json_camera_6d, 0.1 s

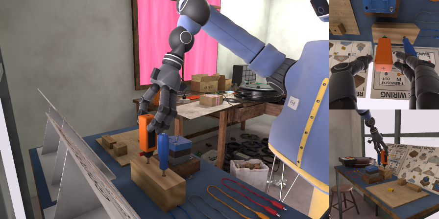R -47 37 614, -37 93 -1, 57 22 -79, 60, tips 0 -42 177, 15 41 179, -15 41 179. Base. Camera 401, 0 -97 -26
{"arm": {"position": [-0.047, 0.037, 0.614], "rotation": [0.736, 0.297, 0.608, 0.568, 0.216, -0.794], "gripper": 0.060, "thumb": [0.000, -0.042, 0.177], "index": [0.015, 0.041, 0.179], "middle": [-0.015, 0.041, 0.179]}, "base": [0.000, 0.000, 0.000]}

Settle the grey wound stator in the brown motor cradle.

{"arm": {"position": [-0.046, 0.035, 0.613], "rotation": [0.736, 0.297, 0.608, 0.568, 0.216, -0.794], "gripper": 0.061, "thumb": [0.000, -0.042, 0.177], "index": [0.015, 0.041, 0.179], "middle": [-0.015, 0.041, 0.179]}, "base": [0.000, 0.000, 0.000]}
